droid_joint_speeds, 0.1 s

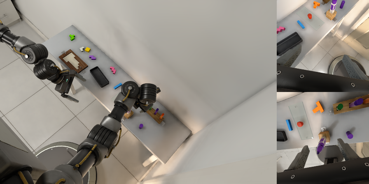R joints 36 -8 -13 61 68 -103 130, 587 -156 149, 0 20 -98, -2 -98 -20, 76. L joints 50 41 -91 115 -29 -39 67, 437 105 164, 35 -48 -80, -86 -50 -8, 110. Torso joints 925. Base. Camera 226 -341 1129, 39 21 -90, 66 -74 12

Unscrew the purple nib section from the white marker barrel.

[-0.05, 0.03, -0.76, -0.08, 0.14, 0.06, 0.20, 0.31, -0.19, 0.04, 0.10, -0.03, 0.23, -0.08, 0.28, 0.00, 0.001, 0.000, 0.000, 0.00]
